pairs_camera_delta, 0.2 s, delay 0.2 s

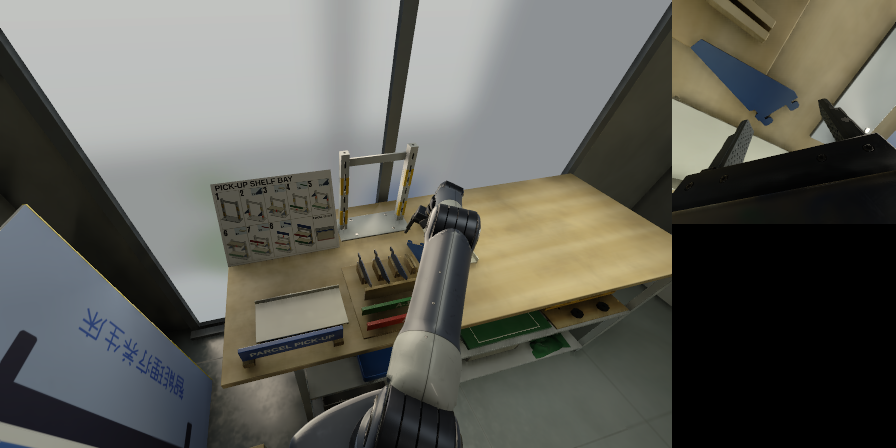R 312 45 1030, -20 62 76, -88 -45 14, 86. Base. Camera 783, 0 -74 -67

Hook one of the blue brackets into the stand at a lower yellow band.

position x=+5 y=+2 z=+7 rotation rx=-1.8 ry=-4.2 rz=-16.4
